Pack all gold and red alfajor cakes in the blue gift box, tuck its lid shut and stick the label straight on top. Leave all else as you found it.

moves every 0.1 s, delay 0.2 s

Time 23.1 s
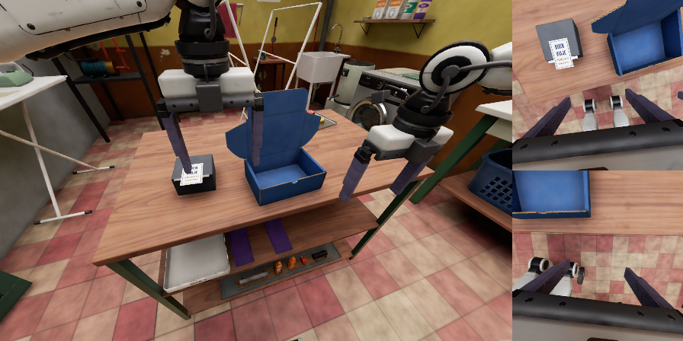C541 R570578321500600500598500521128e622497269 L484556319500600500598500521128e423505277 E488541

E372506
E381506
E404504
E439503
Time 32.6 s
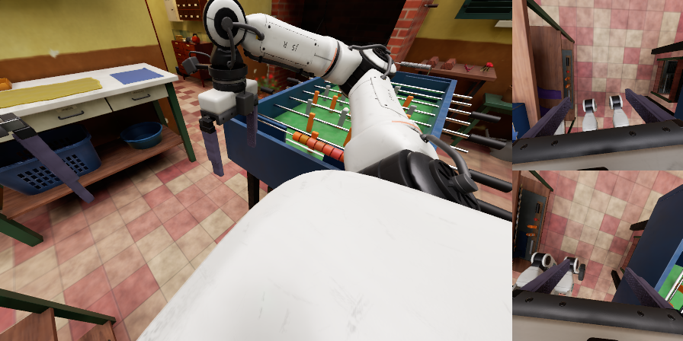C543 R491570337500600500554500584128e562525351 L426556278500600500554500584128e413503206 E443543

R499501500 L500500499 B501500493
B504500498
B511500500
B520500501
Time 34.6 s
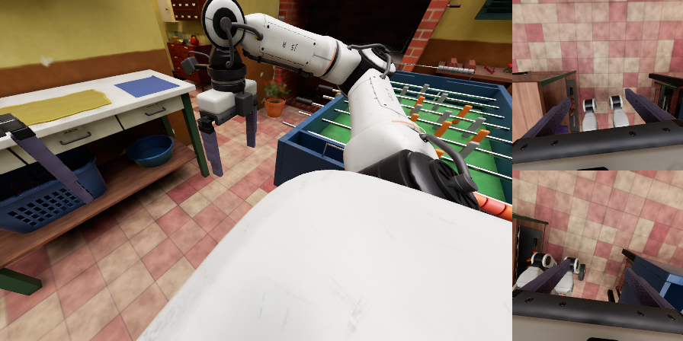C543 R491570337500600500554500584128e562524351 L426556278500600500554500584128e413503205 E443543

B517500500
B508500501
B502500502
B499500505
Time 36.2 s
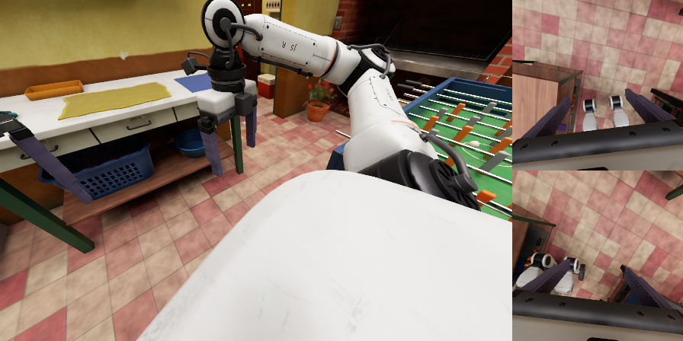C543 R491570337500600500554500584128e561524351 L425556278500600500554500584128e412504205 E443543

B500500563
B500500566
B500500569
B500500572
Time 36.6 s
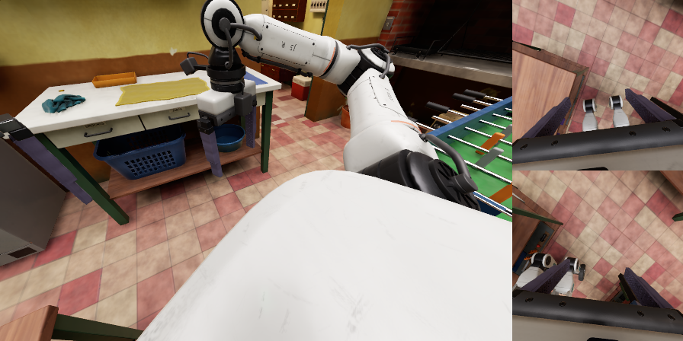C543 R491570337500600500554500584128e561524351 L425556278500600500554500584128e412504205 E443543

L500500499 B500500574
B500500576
B500500579
L500500500 B500500581
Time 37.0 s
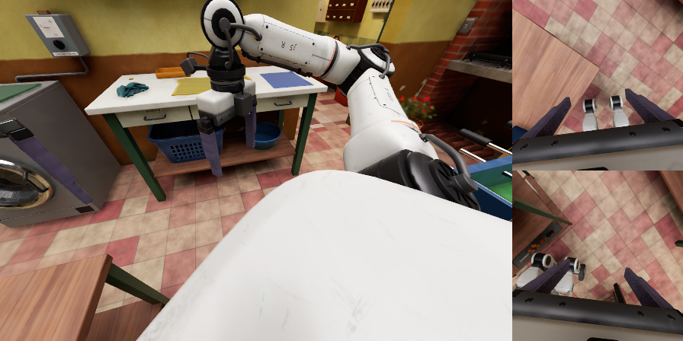C543 R491570337500600500554500584128e561524351 L425556278500600500554500584128e412504205 E443543

B500500581
B500500582
L500500500 B500500583
B500500584
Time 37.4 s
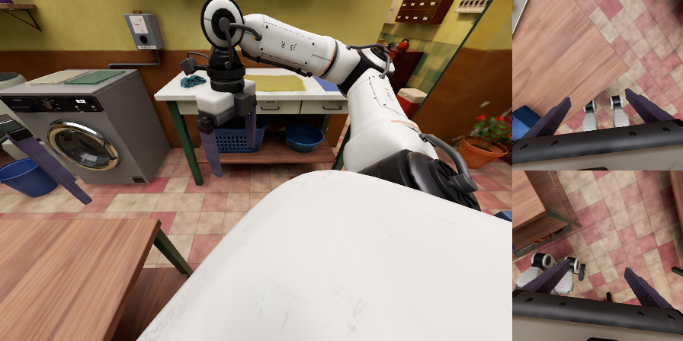C543 R491570337500600500554500584128e561524351 L425556278500600500554500584128e412504205 E443543

B500500584
B500500584
B500500584
B500500583
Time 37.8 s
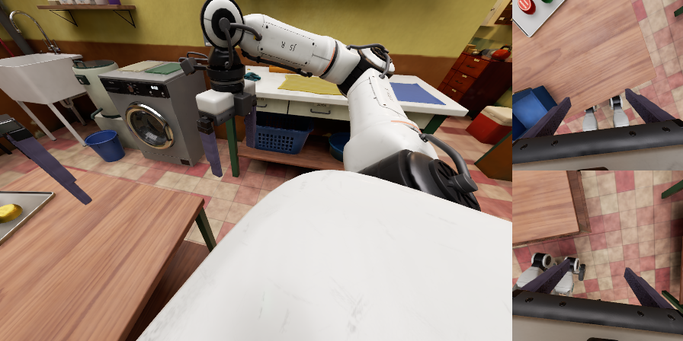C543 R491570337500600500554500584128e561524351 L425556278500600500554500584128e412504205 E443543

B500500581
B500500580
B500500579
B500500577
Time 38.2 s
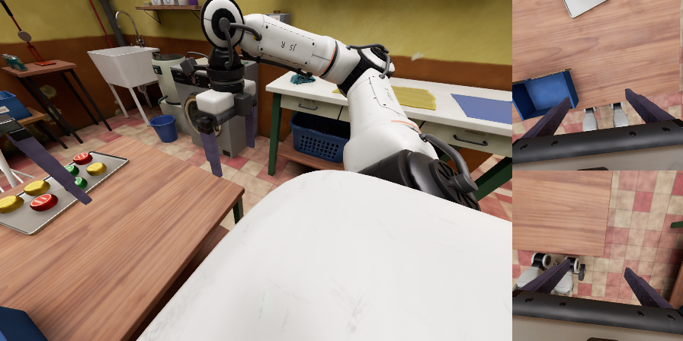C543 R491570337500600500554500584128e561524351 L425556278500600500554500584128e412504205 E443543

B500500574
B500500572
B500500570
B500500567
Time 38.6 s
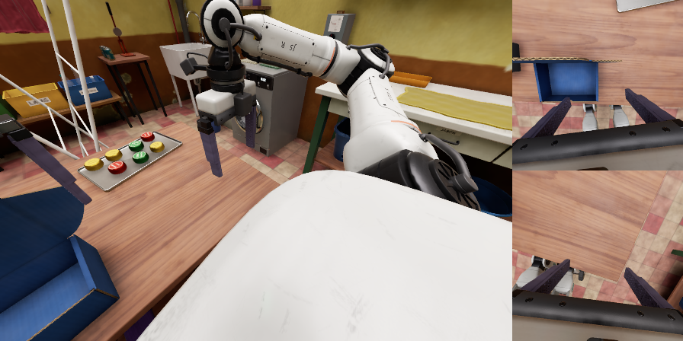C543 R491570337500600500554500584128e561524351 L425556278500600500554500584128e412504205 E443543

B500500563
B500500560
B500500556
B500500552
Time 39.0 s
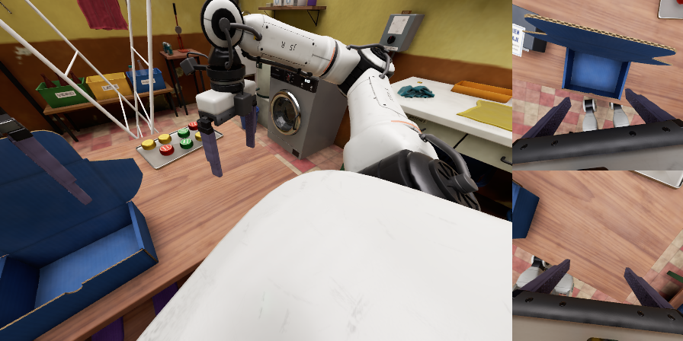C543 R491570337500600500554500584128e561524351 L425556278500600500554500584128e412504205 E443543

B500500548
B500500545
L500500501 B500500540
B500500535
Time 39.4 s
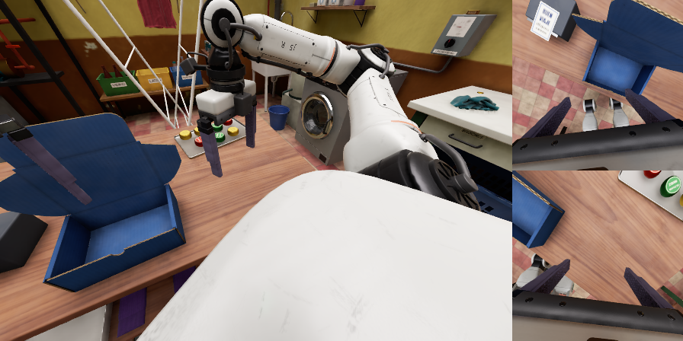C543 R491570337500600500554500584128e561524351 L425556278500600500554500584128e412504205 E443543

R501500501 B500500531
B500500526
B500500521
L501500500 B500500516
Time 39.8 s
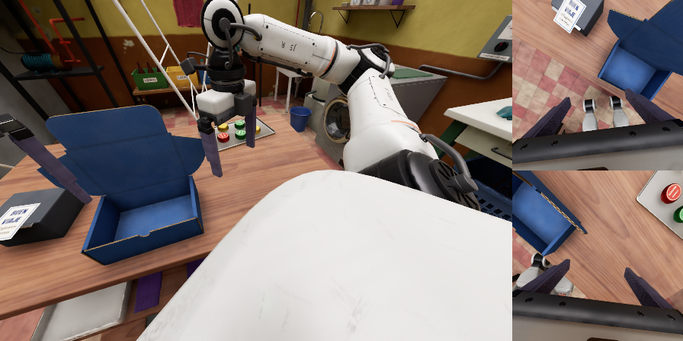C543 R491570337500600500554500584128e561524351 L425556278500600500554500584128e412504205 E443543

R501500500 L501500501 B500500512
B500500507
hold
hold
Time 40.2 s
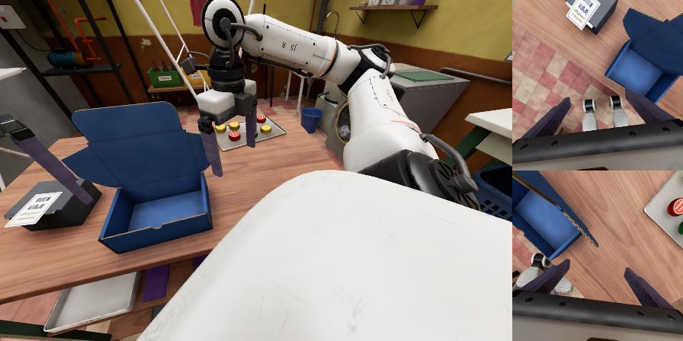C543 R491570337500600500554500584128e561525351 L426556278500600500554500584128e412504206 E443543

R502502507501501501460 L497500495
R504504515502503501460 L492500488
R507507528503507502460 L485500477
R509510541504510504500 L479500467
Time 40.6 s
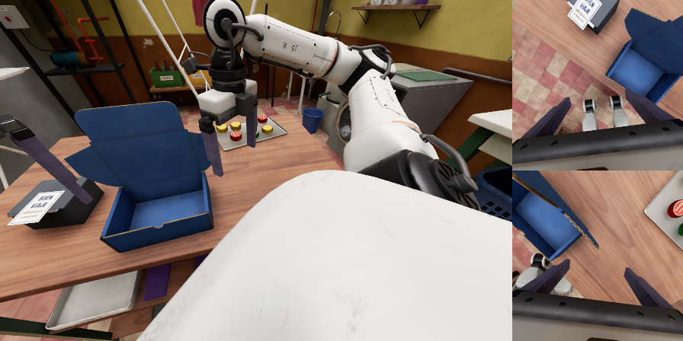C543 R491570338499600501554500584128e562525351 L425556277500600500554500584128e412504205 E443543

R509512549505511505460 L475500460
R506513553507512504470 L473500458
R499513556508512504500 L473500460e492504460
R491513556509511505500 L476500464
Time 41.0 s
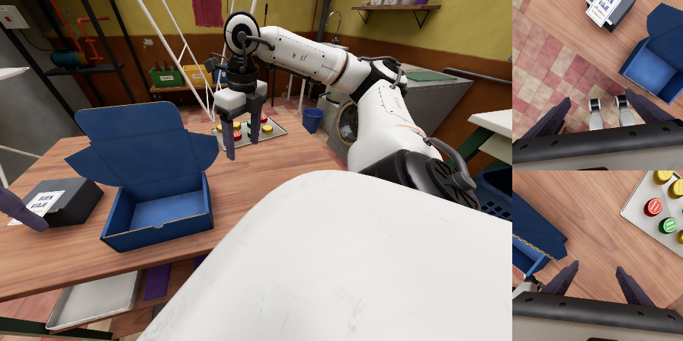C543 R495574355495600506565499576088e570530349 L416556264500600500554500584128e406506191 E443543

R484513555510511505500 L484499474
R480513554510511505500 L491500484
R480512555510512506500 L495500493
R481511554510512508500
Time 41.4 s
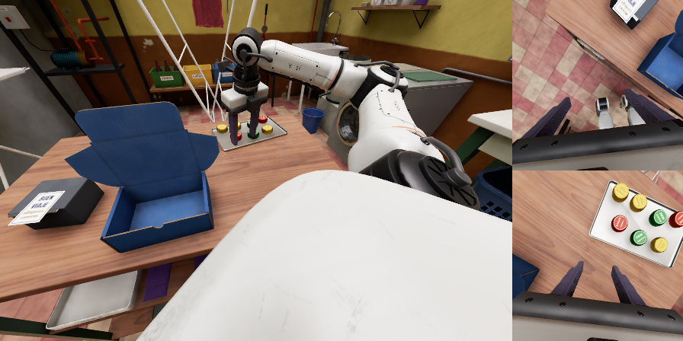C543 R492581379490598519578495563066e570532349 L406556248500600501554499584128e404508176 E443543

R484511552509511508500e488496503
R487509547507510508500e489497503
R490505534505507507500
R493504520504504504500
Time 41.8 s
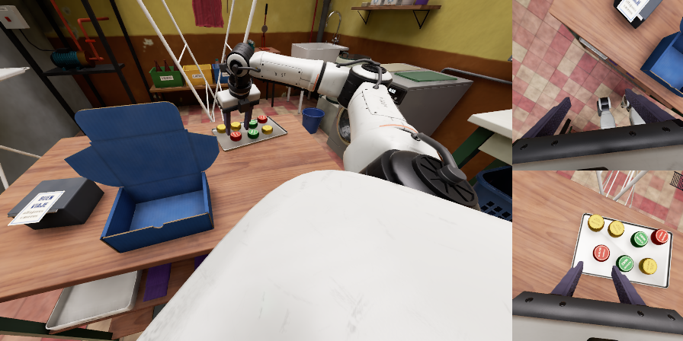C543 R484586403486593534588496547066e563531351 L405556246500600500554500584128e403508174 E443543

R495501510
R498500503501501501500
hold
hold
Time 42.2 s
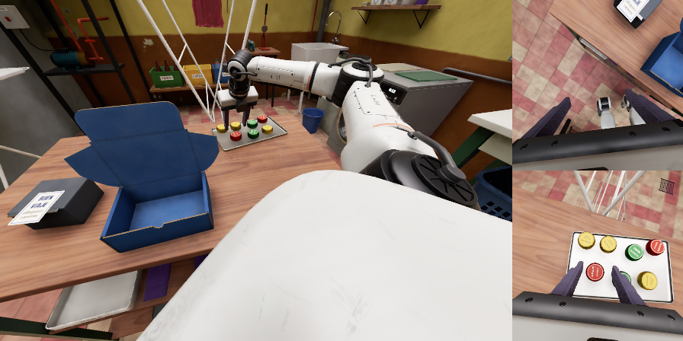C543 R482588414483590540592500540066e560531352 L405556246500600500554500584128e404508174 E443543

R499507498500500500497
R499514496500500500496
R500518497
R500519498
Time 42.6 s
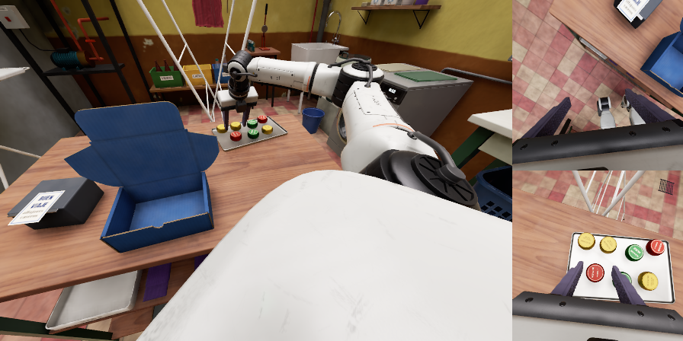C543 R481589413483590540592500540066e560531352 L405556246500600500554500584128e404508174 E443543

R500518499
R500514499500500500497
R500507499
R500502500500500500497
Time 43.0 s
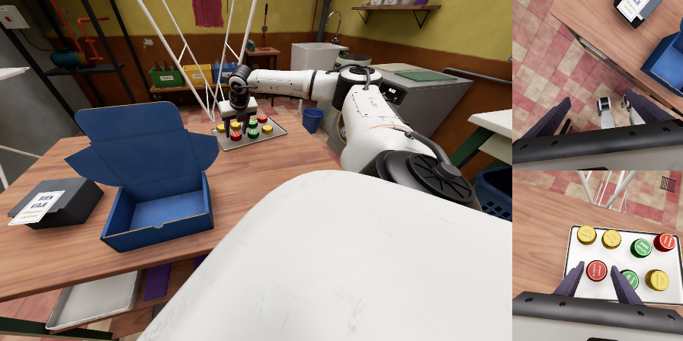C543 R481597412483590540592500540062e560533352 L405556246500600500554500584128e404508174 E443543

hold
R500500500500499500497
hold
R500499500500500500497
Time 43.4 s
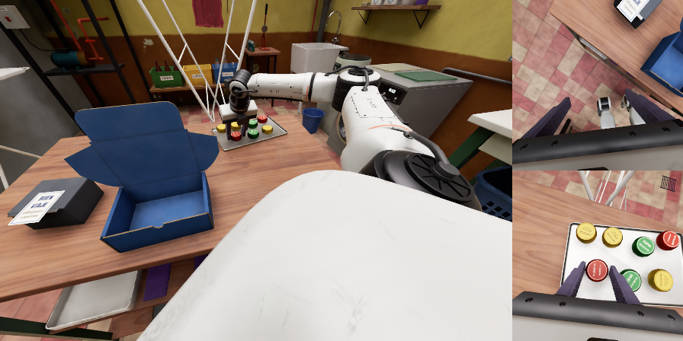C543 R481599412483590540592500540056e560533352 L405556246500600500554500584128e404508174 E443543

hold
hold
hold
hold
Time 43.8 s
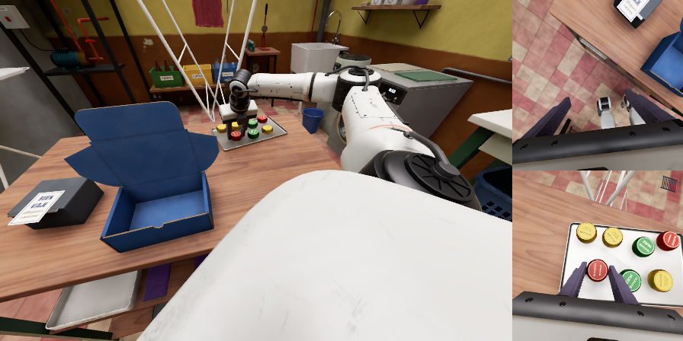C543 R481599412483590540592500540050e560533352 L405556246500600500554500584128e404508174 E443543

hold
R499500500
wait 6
R500493500
R500484499
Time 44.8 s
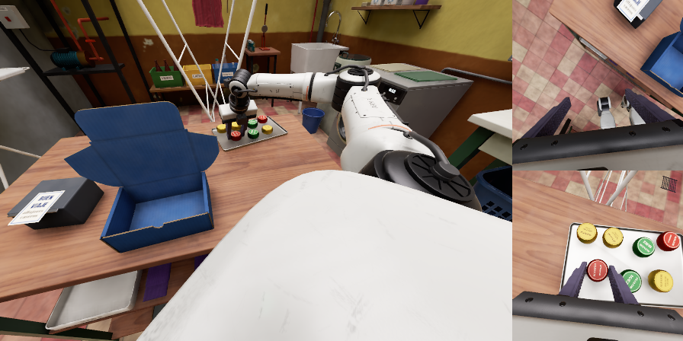C543 R481599412483590540592500540050e560533352 L405556246500600500554500584128e404508174 E443543

R500473493
R500465484
R500462472500500501500
R501464461
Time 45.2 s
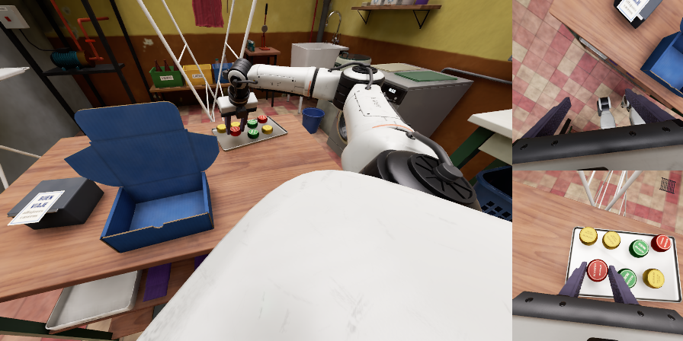C543 R481590410483590540592500540050e561532352 L405556246500600500554500584128e404508174 E443543

R501466456
R500467456
R500467456499500500500
R500467455
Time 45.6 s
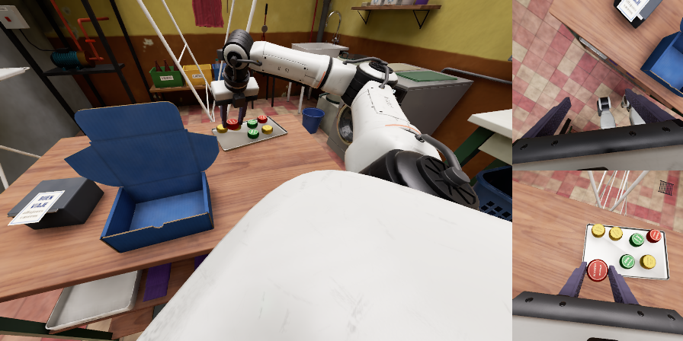C543 R482574393482590541592501540050e565530350 L405556246500600500554500584128e404508174 E443543

R500467454499500500500e494486500
R500467454
R501466455499500500500
R500467455
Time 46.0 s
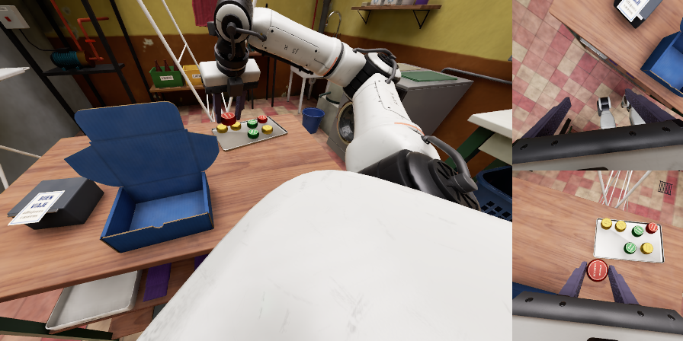C543 R482559373481590540592501540050e565527350 L405556246500600500554500584128e404508174 E443543

R499468454
R496470452e480472498
R489480450499498498500e477465494
R482492450498497496500e473459489
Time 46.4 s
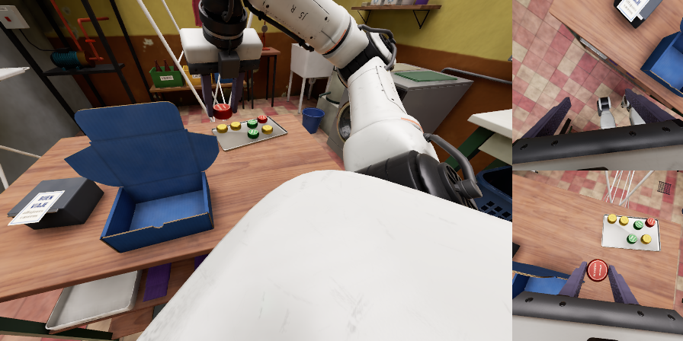C543 R482544353481589540592502540050e559519350 L405556246500600500554500584128e404508174 E443543

R475506454498496494500e469459486
R470518458499495493500e461467487
R468525462499494493500e453479489
R466529465498495493500e450487489
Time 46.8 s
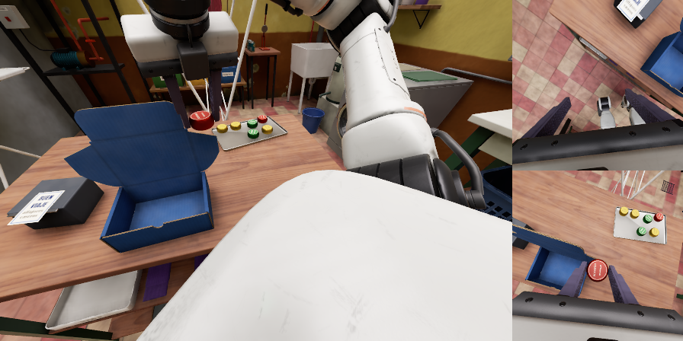C543 R473543332485591539590496544050e547502346 L405555246500600500554500584128e404508174 E443543

R464532469498496496500
R463534472499498499500
R462536477500501502500
R460537482500503505500
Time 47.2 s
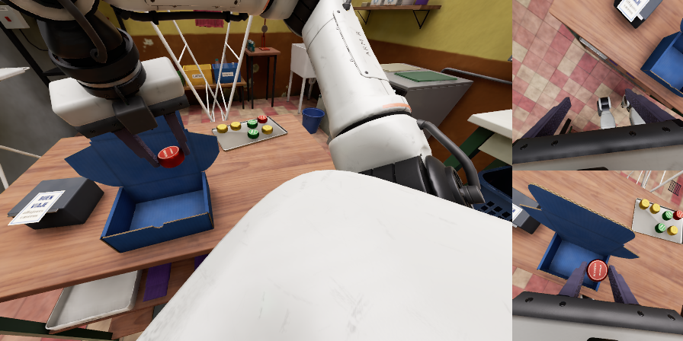C543 R458556318491592537586489550050e526495341 L405556246500600500554500584128e404508174 E443543

R462536486500504508500
R466532490500505509500
R475524494500504507500
R485515496500502505500
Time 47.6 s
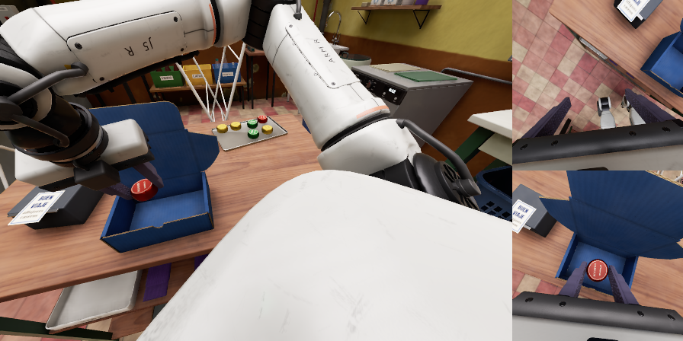C543 R442571310486591539589495545050e507498336 L405556246500600500554500584128e404508174 E443543

R493507498
hold
R499500500
hold
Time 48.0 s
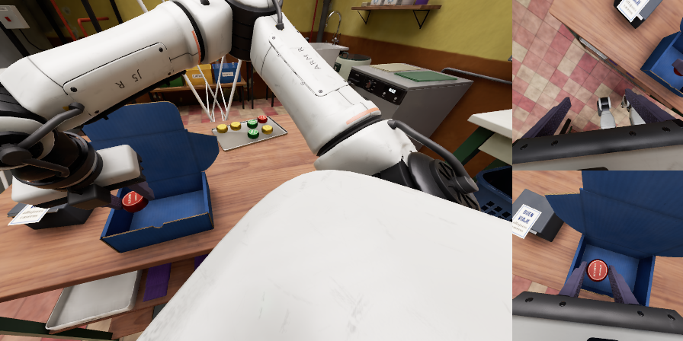C543 R436577309482590540591500542050e501501334 L405556246500600500554500584128e404508174 E443543

R500501500
R500505500
R500510500
R500520500
R500528500
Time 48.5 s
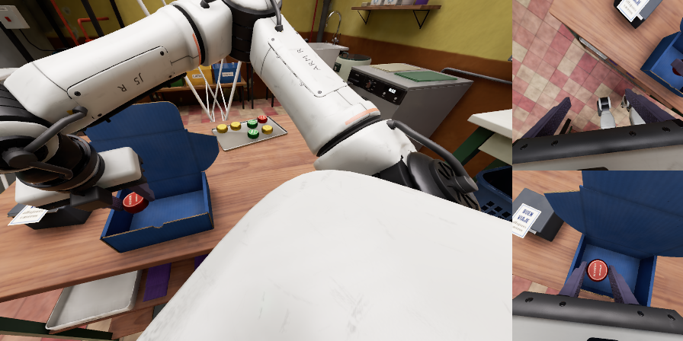C543 R436579309481590540591500543050e501502334 L405556246500600500554500584128e404508174 E443543

R500530500
R500529499
R500524500
R500518500
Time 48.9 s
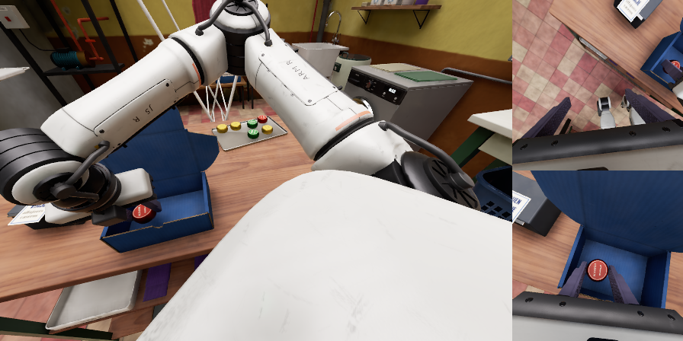C543 R436590309481590540590500543050e498507335 L405556246500600500554500584128e404508174 E443543

R500513500
R500509500500500500515
R500505500
hold
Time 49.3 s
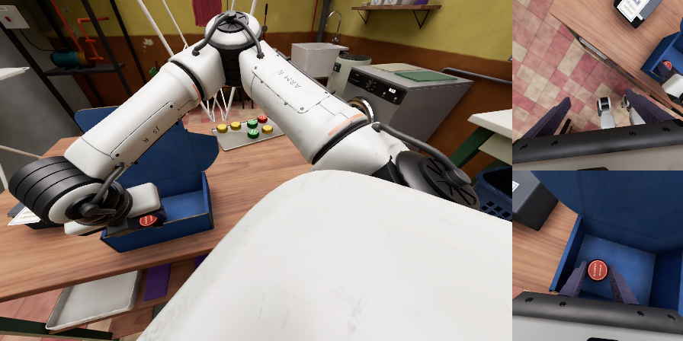C543 R436598309481590540591500543050e496511335 L405556246500600500554500584128e404508174 E443543

hold
hold
R500500500
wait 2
R500493500
R500484500
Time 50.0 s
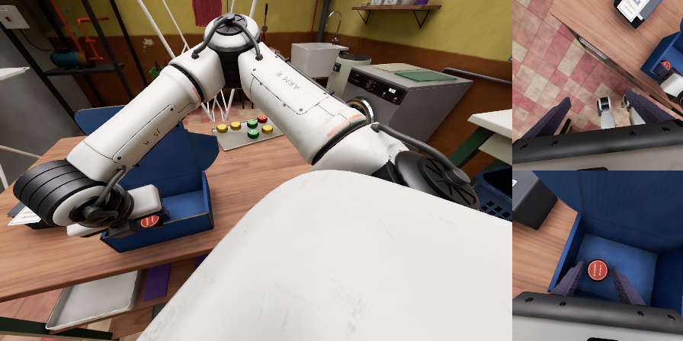C543 R436599309481590540591500542065e495512335 L405556246500600500554500584128e404508174 E443543

R500473500
R501464501
R507456503500501500500
R515452507500503500500
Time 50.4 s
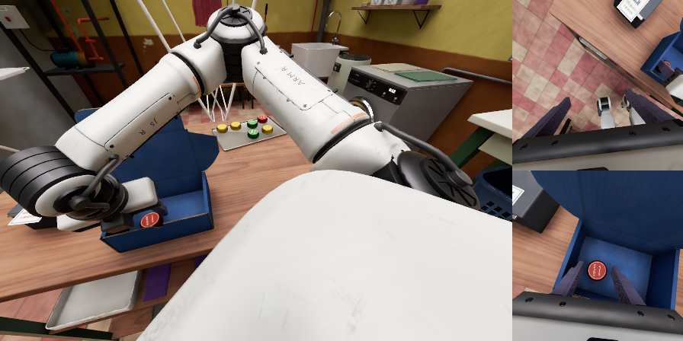C543 R436592309481590540590500543065e497509335 L405556246500600500554500584128e404508174 E443543

R525456513500504500500
R534462517499504500500e540484511
R539465519499505500500
R541466520500505499500
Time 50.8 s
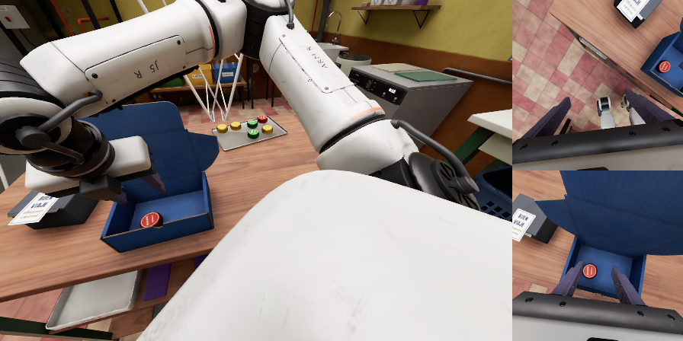C543 R443572312482590540592501539065e508501337 L405556246500600500554500584128e404508174 E443543

R541467521500505499500 L500500500
R540469523500506499500
R539474529500506499500
R538479535500506498500e546506506
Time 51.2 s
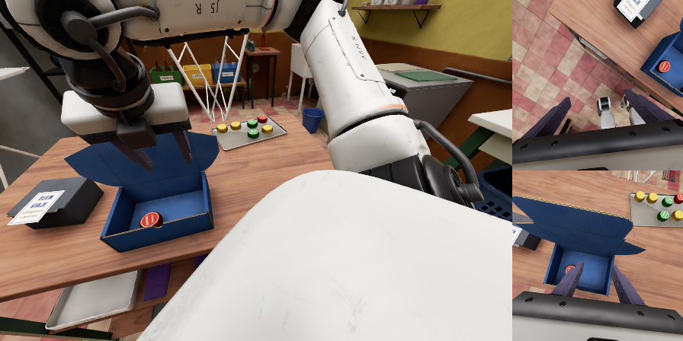C543 R460556321485590540594501533065e528497343 L405555246500600500554500584128e404508174 E443543

R536485541500505497500e545507503
R533491544500505497500e538515504
R530498548500506497500e531523506
R528502550500506497500e527524505
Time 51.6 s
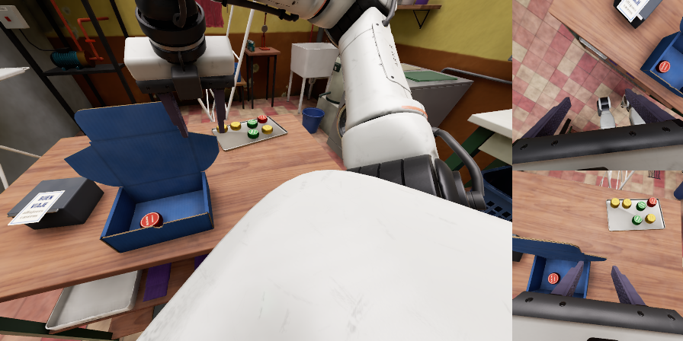C543 R477547336489591540597500525065e548501346 L405556247500600500554500584128e403508174 E443543

R526508550500505498500
R524513550501505499500
R522519550502505499500
R520524549502505499500
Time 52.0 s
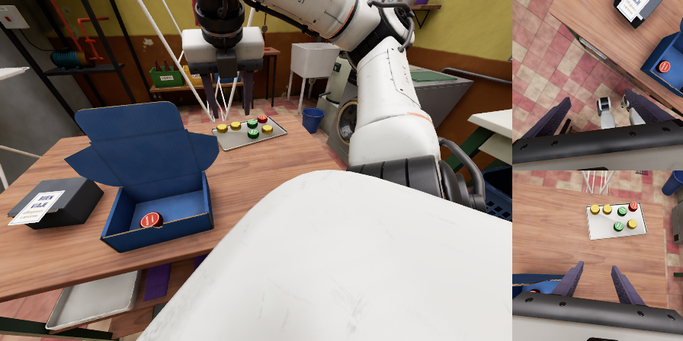C543 R490547357495592539598498518065e561512348 L405556246500600500554500584128e404508174 E443543

R518527547502505500500
R517528547502504501500
R517529547502504501500
R517530547502504500500
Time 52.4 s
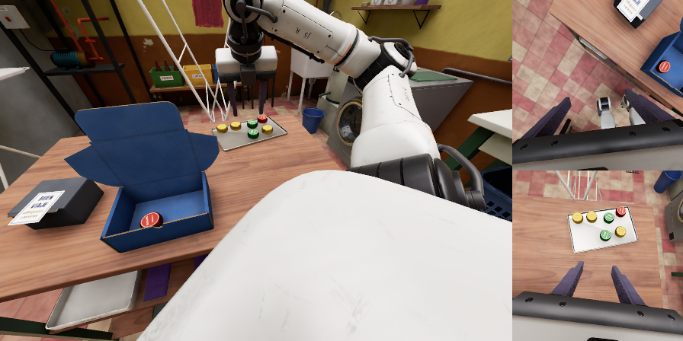C543 R499557378498591541599497511065e570524348 L405556246500600500554500584128e404508174 E443543

R517529547502504500500
R517529546501504501500
R517529546502504501500
R517529547502505501500
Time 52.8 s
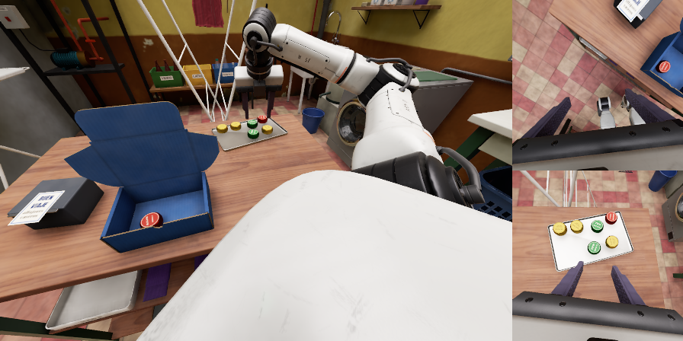C543 R506570398500591542600498505065e574531347 L405556246500600500554500584128e404508174 E443543

R516528545502504501500
R514525540502503500500
R511518530502502500500
R506510519502502500500
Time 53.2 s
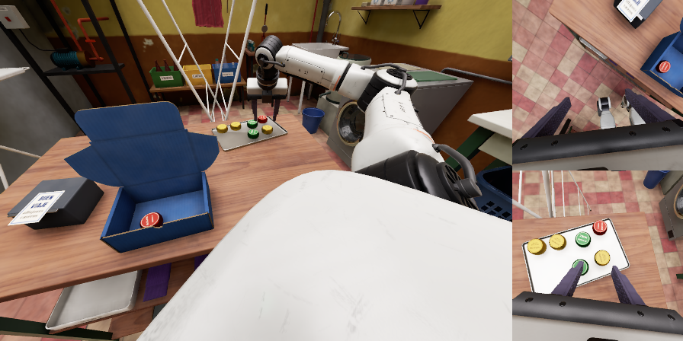C543 R514582418501591542600500498065e574533347 L405556246500600500554500584128e404508174 E443543

R502504509
hold
hold
hold
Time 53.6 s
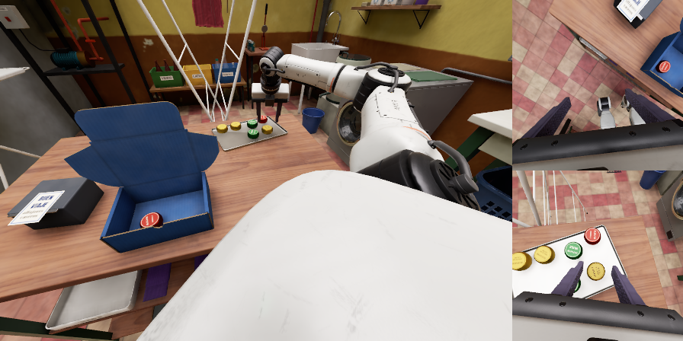C543 R517588427502590543600500496065e572532348 L405556246500600500554500584128e404508174 E443543

R500508500500500500497
R500515500500500500496
R500519501
R500520500
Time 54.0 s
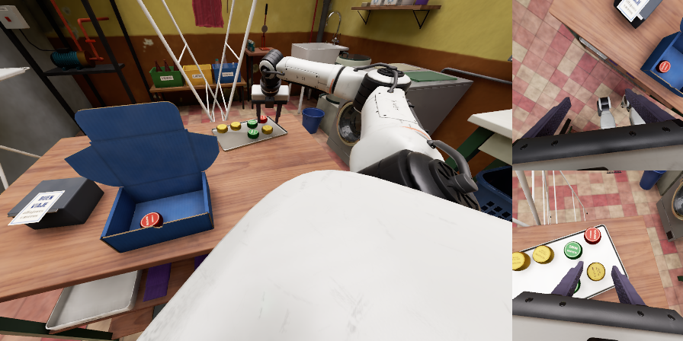C543 R517590427502590544600500496065e572533348 L405556246500600500554500584128e404508174 E443543

R499517500
R500513500500500500497
R500507500
R500502500500499500497
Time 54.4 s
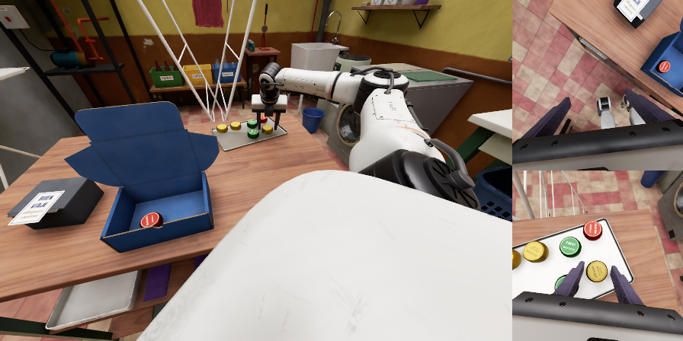C543 R517598427502590544600500496058e572534348 L405556246500600500554500584128e404508174 E443543

hold
R500500500500500501497
hold
R500500500500500500497
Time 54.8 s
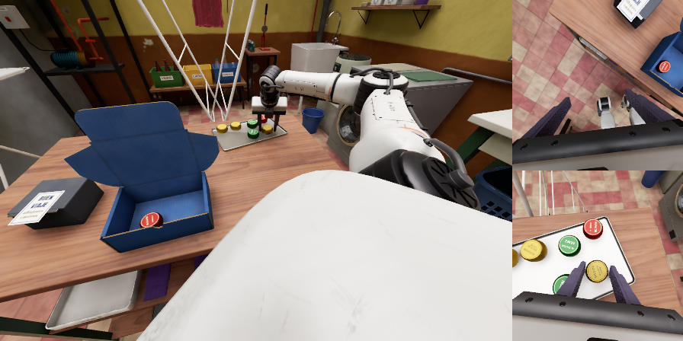C543 R517599427502590544600500496052e572534348 L405556246500600500554500584128e404508174 E443543

hold
hold
hold
R500493500
R499486499
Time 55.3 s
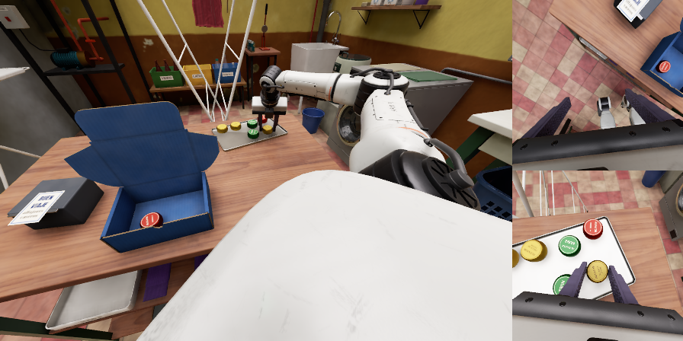C543 R517599427501590544600500496050e572534348 L405556246500600500554500584128e404508174 E443543

R497477491
R495472480
R492477466
R490487454500499499500
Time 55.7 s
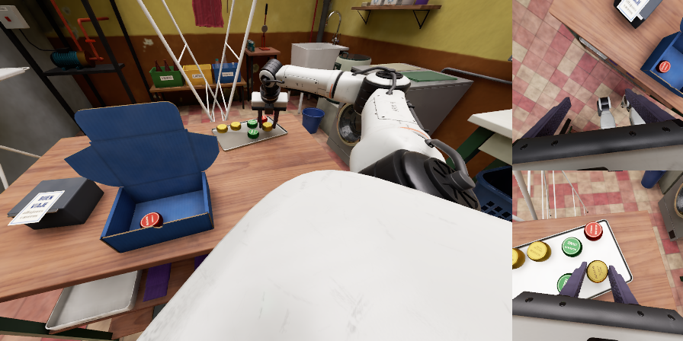C543 R516593425501590544600500496050e573534348 L405556246500600500554500584128e404508174 E443543

R488492449500498499500
R487493449
R487493448500499500500
R487493447
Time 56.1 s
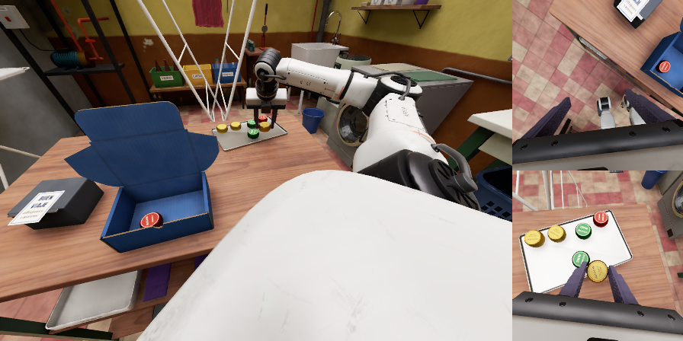C543 R512586407501589545600500498050e578536345 L405556246500600500554500584128e404508174 E443543

R488492448499498499500
R487491448499497499500
R487489448499496498500
R488487449499496497500
